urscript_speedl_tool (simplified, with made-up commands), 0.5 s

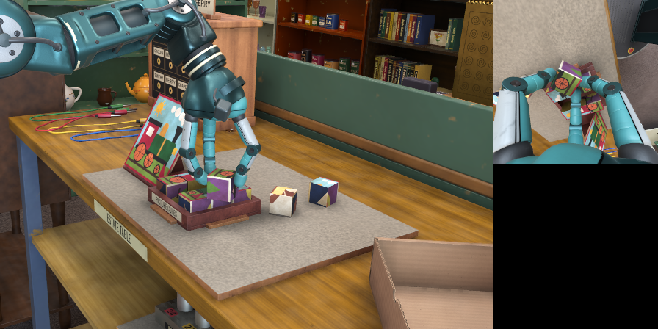R -40 305 842, 0 100 -1, -94 0 33, 32, tips 0 -44 153, 13 7 153, -12 7 153. Base. Camera 406, 1 33 95, 100 -4 0

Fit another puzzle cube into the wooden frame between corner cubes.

speedl(in_tool([-0.025, 0.087, -0.016, 0.00, 0.00, -1.15]), a=5)
rq_move(225)
set_thumb([0.000, 0.000, 0.000])
set_index([0.000, 0.000, 0.000])
set_middle([0.000, 0.000, 0.000])
set_base([0.000, 0.000, 0.000])
